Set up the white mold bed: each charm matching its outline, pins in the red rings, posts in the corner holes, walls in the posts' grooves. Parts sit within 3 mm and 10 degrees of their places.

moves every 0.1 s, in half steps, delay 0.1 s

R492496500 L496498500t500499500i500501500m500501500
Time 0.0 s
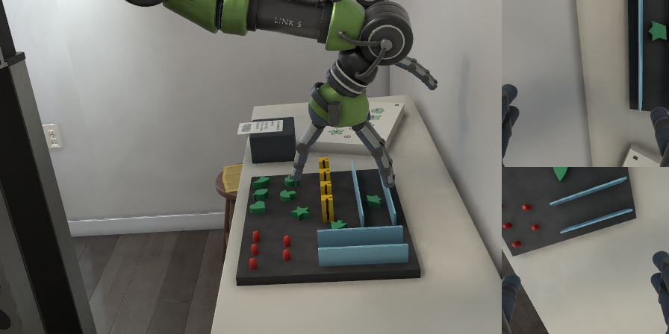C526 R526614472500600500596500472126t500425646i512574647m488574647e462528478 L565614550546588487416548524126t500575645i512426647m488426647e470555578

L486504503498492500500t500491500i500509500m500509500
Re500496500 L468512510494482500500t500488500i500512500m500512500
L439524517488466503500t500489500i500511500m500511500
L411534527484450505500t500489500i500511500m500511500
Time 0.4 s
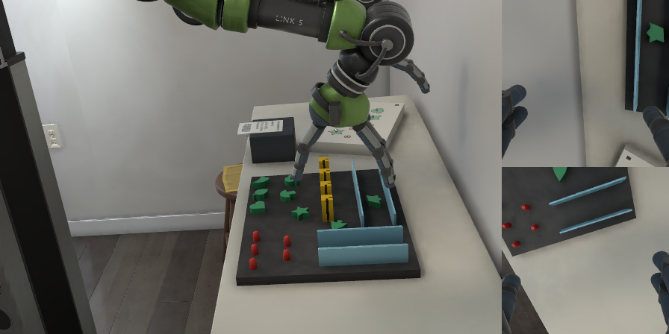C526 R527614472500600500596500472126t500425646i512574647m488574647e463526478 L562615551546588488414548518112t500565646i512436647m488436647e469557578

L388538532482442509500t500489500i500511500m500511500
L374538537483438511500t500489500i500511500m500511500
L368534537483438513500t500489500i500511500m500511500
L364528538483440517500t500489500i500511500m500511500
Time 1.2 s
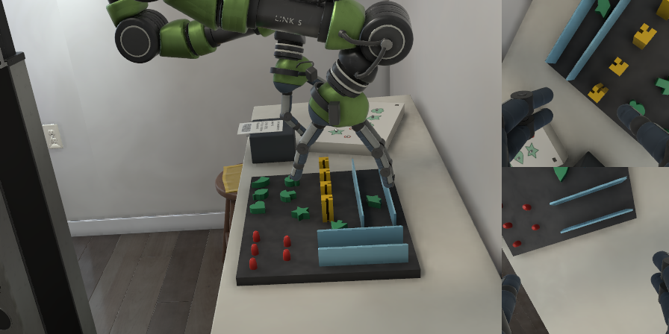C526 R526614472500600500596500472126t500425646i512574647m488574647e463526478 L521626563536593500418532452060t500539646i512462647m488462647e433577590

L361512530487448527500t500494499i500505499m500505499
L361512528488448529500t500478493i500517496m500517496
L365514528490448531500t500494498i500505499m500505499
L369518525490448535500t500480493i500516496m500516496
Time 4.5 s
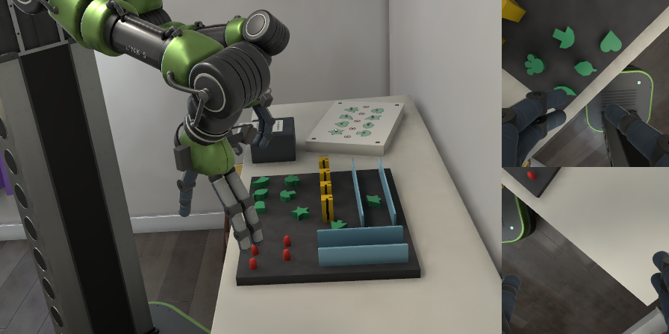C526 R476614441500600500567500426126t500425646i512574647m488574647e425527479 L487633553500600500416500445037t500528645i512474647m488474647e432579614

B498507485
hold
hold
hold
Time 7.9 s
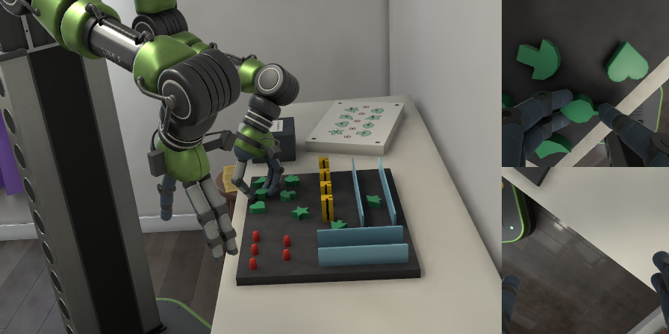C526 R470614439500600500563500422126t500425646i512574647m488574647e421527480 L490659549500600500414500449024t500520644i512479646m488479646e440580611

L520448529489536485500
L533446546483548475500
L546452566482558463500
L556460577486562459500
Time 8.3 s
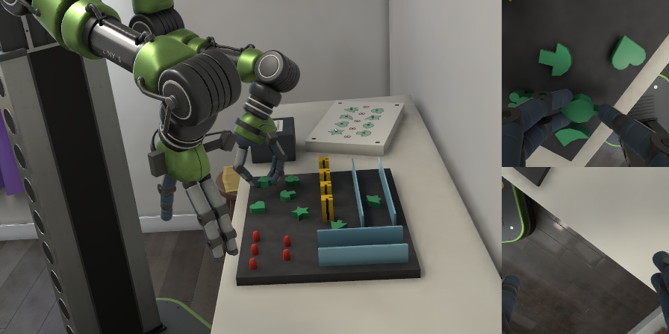C526 R470614439500600500563500422126t500425646i512574647m488574647e421527480 L493652553507600494407504464024t500520644i512479646m488479646e437580613

L565470587498566458500
L571478592510568461500
L575482594524570467500
L579486596532572472500
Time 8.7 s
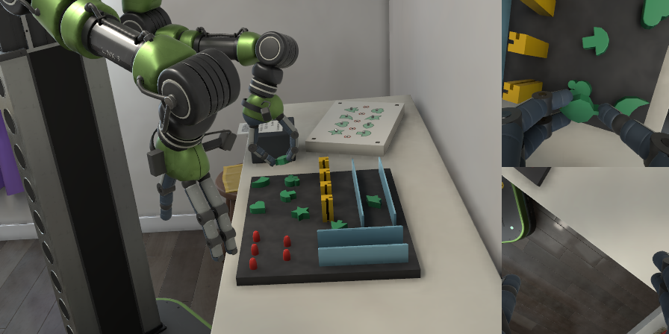C526 R469614439500600500563500422126t500425646i512574647m488574647e421527480 L504646566525595483403526500024t500520644i512479646m488479646e430579614

L582486598537572478500
L584486599539572484500
L584486599541572490500
L586486599540572496500
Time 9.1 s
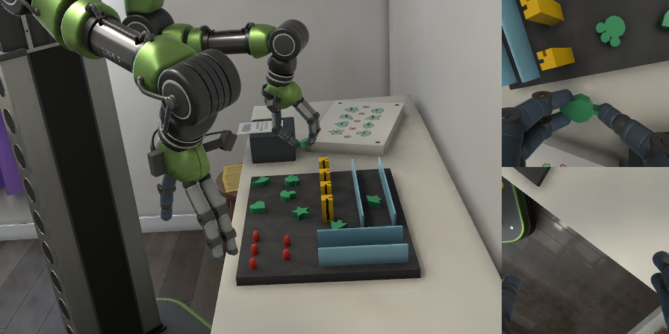C526 R470614439500600500563500422126t500425646i512574647m488574647e421527480 L518644582533594487417535544024t500520644i512479646m488479646e433579611

L586486597538572506500
L586486597535574514500
L585486595529574522500
L583486595524574529500
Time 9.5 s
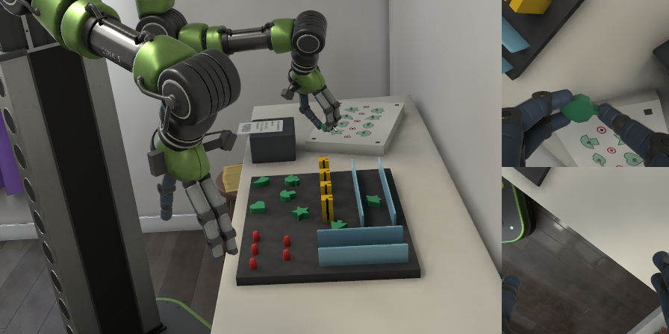C526 R470614439500600500563500422126t500425646i512574647m488574647e421527480 L533642599527596494444521580024t500520644i512479646m488479646e443580607

L583486595518574531500
L586488597512576531500
L586494601507578524500
L586504601505580516500
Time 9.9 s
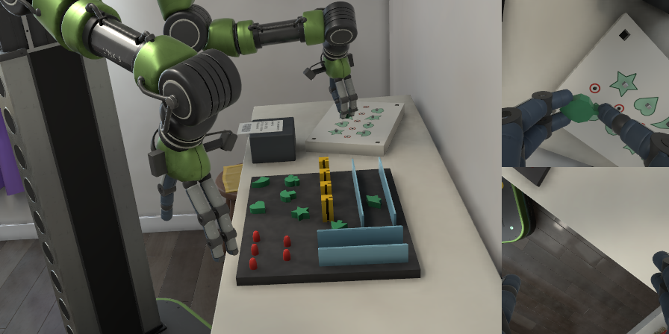C526 R470614439500600500563500422126t500425646i512574647m488574647e421527480 L547640614508600496481505598024t500520644i512479646m488479646e459579606

L577528592502580506500
L566548576502574502500
L543560550502554498500
L521556523
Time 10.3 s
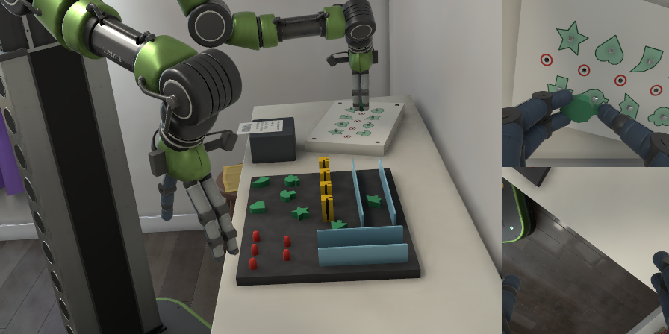C526 R470614439500600500563500422126t500425646i512574647m488574647e421527480 L560644630498600496526504597024t500520644i512479646m488479646e470577609

L506540506500512496500
hold
hold
hold
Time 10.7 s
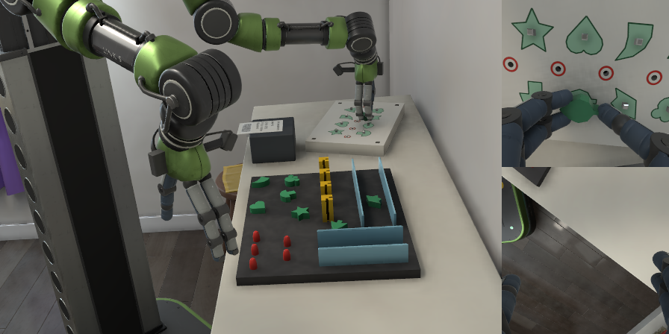C526 R470614439500600500563500422126t500425646i512574647m488574647e421527480 L563652633499600497538504592024t500520644i512479646m488479646e472576610

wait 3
L498498498
hold
L498496498
hold
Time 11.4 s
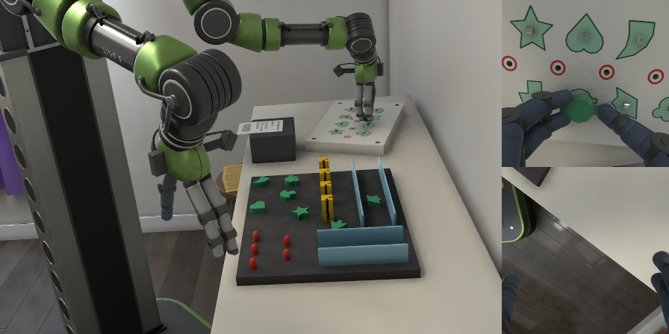C526 R470614439500600500563500422126t500425646i512574647m488574647e421527480 L563652633499600497538503592024t500520644i512479646m488479646e472576610

hold
Lt500482493i500517494m500517494
hold
L498498500
L500500498498500502500
L500502496
L500506498
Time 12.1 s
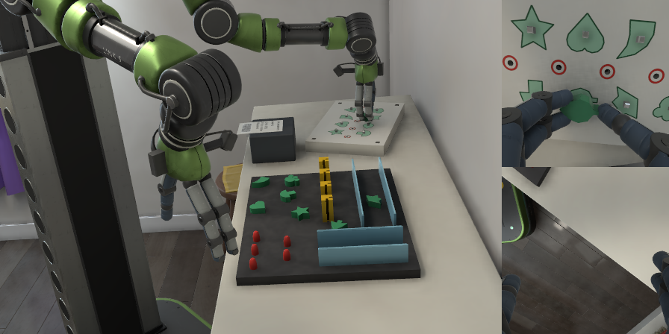C526 R470614439500600500563500422126t500425646i512574647m488574647e421527480 L563652632499600496538504592024t500520644i512479646m488479646e473576610

L498510498
L498512500
L498512500
L498512500
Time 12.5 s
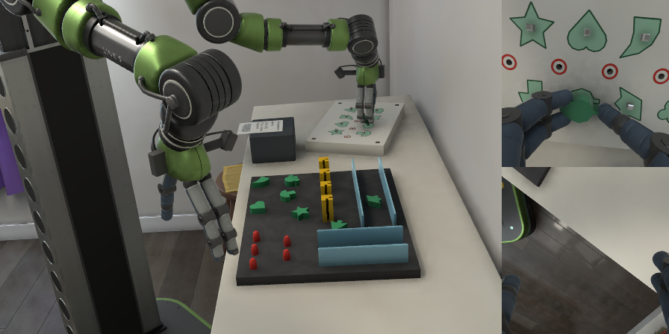C526 R470614439500600500563500422126t500425646i512574647m488574647e421527480 L563653632498600496538505592024t500520644i512479646m488479646e474575610

L496512500
L496512500
L496510500
hold
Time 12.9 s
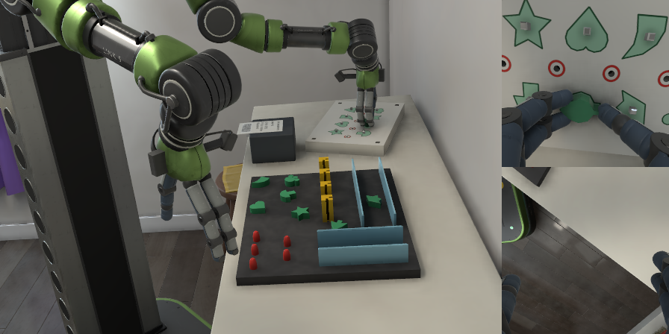C526 R470614439500600500563500422126t500425646i512574647m488574647e421527480 L563656632498600496538505592024t500520644i512479646m488479646e474575610

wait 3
L498502500t500491497i500509497m500509497
L498500500t500501500i500501500m500501500
Lt500502500i500499500m500499500
L498498500t500503500i500498500m500498500
Lt500503500i500497500m500497500
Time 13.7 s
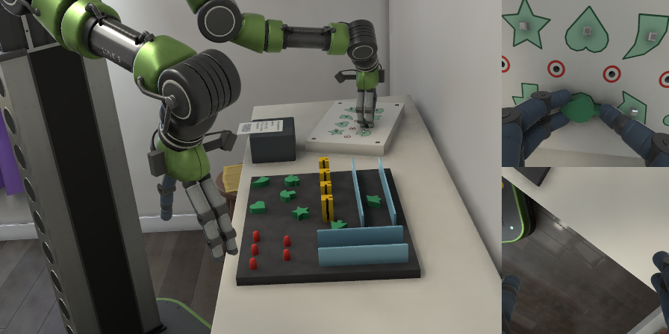C526 R470614439500600500563500422126t500425646i512574647m488574647e421527480 L563656632498600496538504592027t500521644i512478647m488478647e475575610

L496494500t500503500i500497500m500497500
L496478498
L493460490500504500500
L484450459498518500500t500502501i500499500m500499500
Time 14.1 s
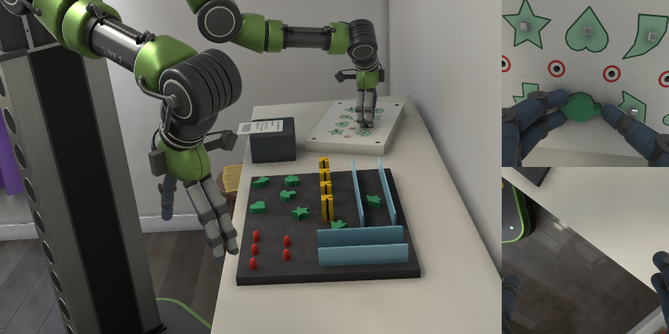C526 R470614439500600500563500422126t500425646i512574647m488574647e421527480 L563655632498600496538505592033t500524644i512475647m488475647e474575610

L470450422496534502500t500499501i500504500m500504500
L452464389494550504500t500499500i500503499m500503499
L437480371494560504500t500492498i500508498m500508498
L422496364494568504500t500499500i500501500m500501500
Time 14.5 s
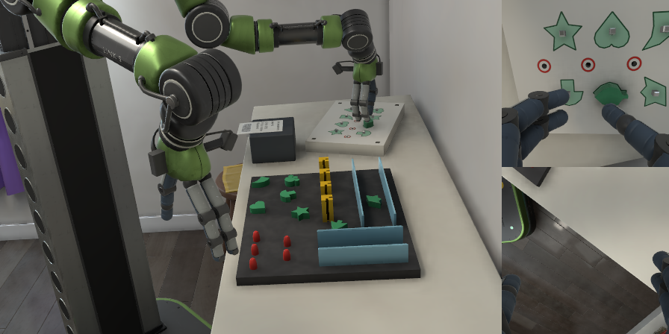C526 R470614439500600500563500422126t500425646i512574647m488574647e421527480 L559648621496600495552506585031t500525645i512476646m488476646e466578608

L414504367494572504500t500493498i500506499m500506499
L405506371494574502500t500502502i500499501m500499501
L397502378494576502500t500495499i500504499m500504499
L389498384496578500500t500503502i500497501m500497501
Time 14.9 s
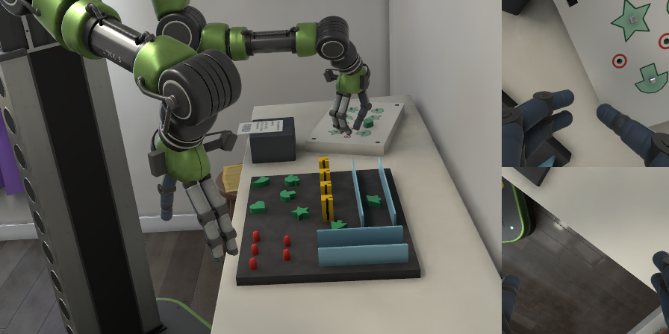C526 R470614439500600500563500422126t500425646i512574647m488574647e421527480 L546648599492600495581510557021t500519644i512481646m488481646e451580606

L382494392496580498500
L376488401496580496500i500497501m500497501
L373482411496580496500
L371476423496580494500t500501500
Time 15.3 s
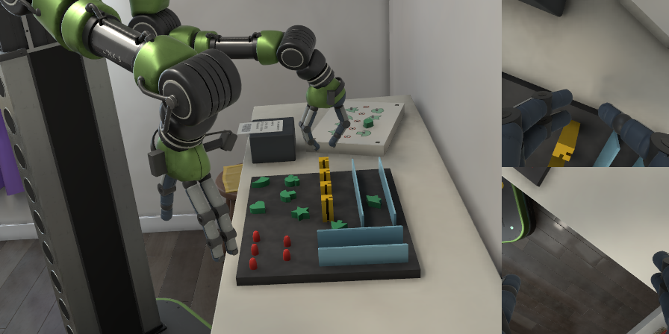C526 R470614439500600500563500422126t500425646i512574647m488574647e421527480 L526647580490600498598510515026t500522645i512479646m488479646e435580611

L372474435496580492500
L373474447495580490500
L379484457495578490500
L400518470495566490500
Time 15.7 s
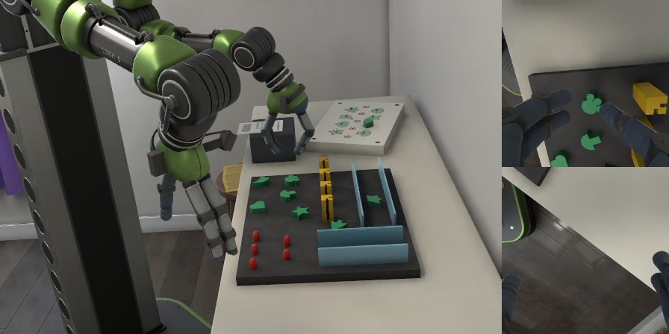C526 R470614439500600500563500422126t500425646i512574647m488574647e421527480 L508643569494600501596506474027t500523646i512478646m488478646e421576624

L427554482498550492500
L457570490498530496500
L478564497
L492542498
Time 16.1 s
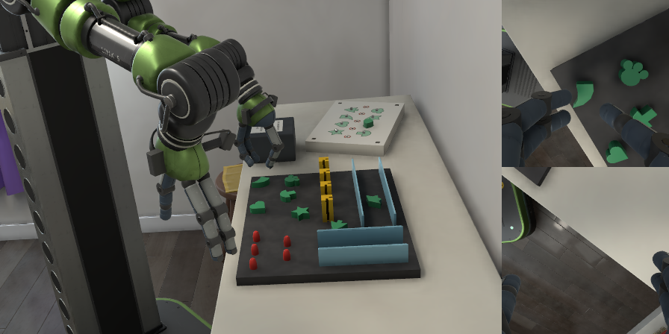C526 R469614439500600500563500422126t500425646i512574647m488574647e421527480 L491649564500600501580501440027t500523646i512478646m488478646e418572634

L496520500
hold
hold
hold
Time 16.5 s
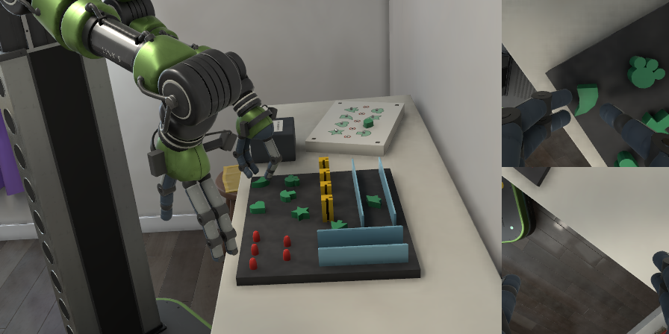C526 R470614439500600500563500422126t500425646i512574647m488574647e421527480 L491654564500600500579500438027t500523646i512478646m488478646e418573633

hold
L500516500
L500532500500500498500t500496500i500504500m500504500
L500532500t500495500i500505500m500505500
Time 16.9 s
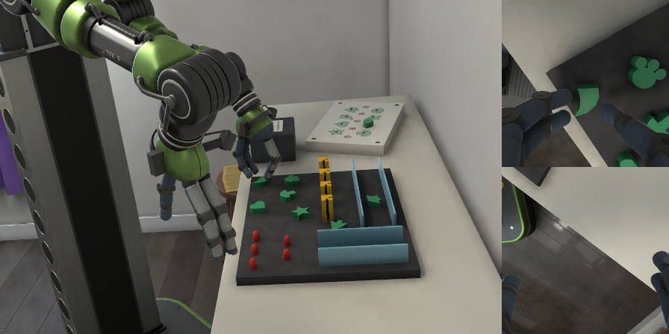C526 R470614439500600500563500422126t500425646i512574647m488574647e421527480 L491655564500600500579500438027t500523646i512478646m488478646e418573633

Lt500495500
L498506502t500495500i500505500m500505500
Lt500499500i500501500m500501500
Lt500492497i500506498m500506498
